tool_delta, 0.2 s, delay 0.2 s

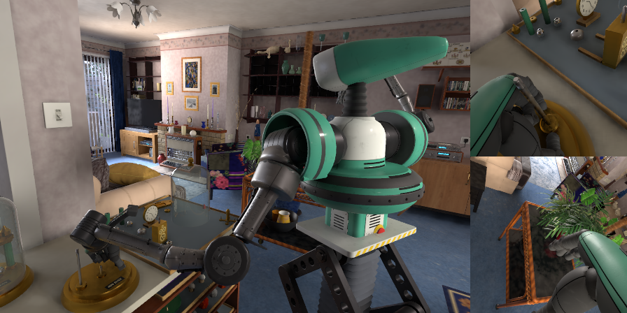R 534 0 1240, 1 100 1, -47 0 88, 96, tips 15 -12 123, 21 106 124, 4 106 125, -13 107 122, -28 104 102. L -321 486 671, 29 94 19, 62 -4 -79, 20, tips 17 -22 107, 17 -71 108, 6 -43 73, -10 -42 62, -22 -41 57. Base. Camera 1332, 1 22 97, 100 -4 0

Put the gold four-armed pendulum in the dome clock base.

R500500500t500500500 L524503434500500500501t500500500i500500500m500500501r499500502l500500502 B500500500
